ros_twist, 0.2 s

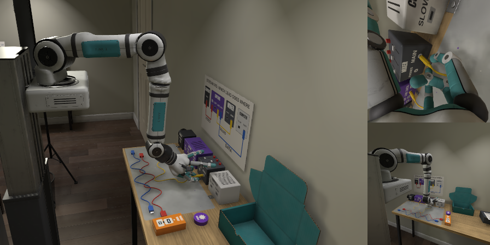R 598 -118 40, 76 0 -66, -53 59 -61, 93, tips 0 -124 124, 18 -6 146, -12 -17 93, -11 15 146, -112 -36 130. Base. Camera 178 -1149 745, 30 88 -37, 95 -30 5

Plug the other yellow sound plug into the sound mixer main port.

twist: {linear: {x: -0.007, y: 0.002, z: 0.001}, angular: {x: 0.00, y: 0.00, z: 0.00}}
gripper: {position: 0.092}
thumb: {thumb_x: 0.000, thumb_y: 0.000, thumb_z: 0.000}
index: {index_x: 0.000, index_y: 0.000, index_z: 0.000}
middle: {middle_x: 0.000, middle_y: 0.000, middle_z: 0.000}
ring: {ring_x: 0.000, ring_y: 0.000, ring_z: 0.000}
little: {little_x: 0.000, little_y: 0.000, little_z: 0.000}
cmd_vel: {linear: {x: 0.000, y: 0.000}, angular: {z: 0.00}}
